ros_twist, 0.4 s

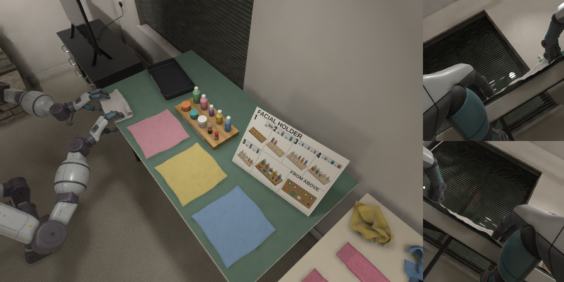R 817 -96 -19, 84 14 -53, 52 9 85, 64, tips 21 15 153, 30 98 154, 6 100 155. L 821 101 -18, 84 -14 -53, -52 9 -85, 63, tips 21 -15 153, 30 -98 155, 6 -99 155. Base. Camera 664 -1179 1054, 36 48 -80, 79 -61 -1

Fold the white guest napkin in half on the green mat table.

right_twist: {linear: {x: 0.006, y: -0.001, z: 0.001}, angular: {x: 0.00, y: 0.00, z: 0.00}}
right_gripper: {position: 0.066}
right_thumb: {thumb_x: 0.000, thumb_y: 0.000, thumb_z: 0.000}
right_index: {index_x: 0.000, index_y: 0.010, index_z: 0.002}
right_middle: {middle_x: 0.000, middle_y: 0.000, middle_z: 0.000}
left_twist: {linear: {x: 0.008, y: 0.001, z: -0.001}, angular: {x: 0.00, y: 0.00, z: 0.00}}
left_gripper: {position: 0.065}
left_thumb: {thumb_x: 0.000, thumb_y: 0.000, thumb_z: 0.000}
left_index: {index_x: 0.000, index_y: -0.005, index_z: 0.001}
left_middle: {middle_x: 0.000, middle_y: -0.005, middle_z: 0.000}
cmd_vel: {linear: {x: 0.000, y: 0.000}, angular: {z: 0.000}}
